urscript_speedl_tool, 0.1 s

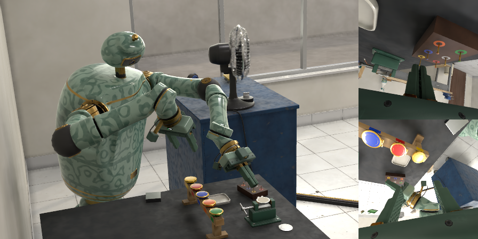R -19 620 1635, 28 86 42, -83 0 55, 56. L 193 782 1687, 46 62 -64, 79 5 61, 1. Camera 832, -2 31 95, 100 6 0

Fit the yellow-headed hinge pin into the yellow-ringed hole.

speedl(in_tool([0.000, 0.000, 0.000, 0.00, 0.00, 0.00]), a=5) # right
rq_move(125) # right
speedl(in_tool([0.000, 0.000, 0.000, 0.00, 0.00, 0.00]), a=5) # left
rq_move(254) # left
